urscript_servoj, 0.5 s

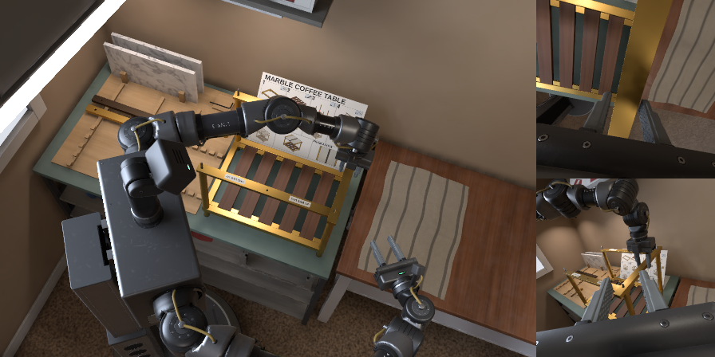R joints 93 43 -116 79 20 53 -89, 626 -150 525, 1 99 -14, 100 -1 -1, 40. L joints 98 -2 -131 37 -70 38 5, 686 166 364, -1 0 -100, 79 -61 -1, 40. Torso joints 923. Base. Camera 97 -563 1849, 19 45 -87, 95 -30 5
servoj([1.6209, 0.7462, -2.0332, 1.3758, 0.3412, 0.9210, -1.5516]) # right
rq_move(163) # right
servoj([1.7104, -0.0325, -2.2866, 0.6451, -1.2165, 0.6583, 0.0867]) # left
rq_move(161) # left
set_torso([0.923])
set_base([0.000, 0.000, 0.0000])

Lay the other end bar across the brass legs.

servoj([1.6221, 0.7480, -2.0339, 1.3792, 0.3413, 0.9197, -1.5523]) # right
servoj([1.7694, -0.0356, -2.2934, 0.6576, -1.2586, 0.6990, 0.0715]) # left
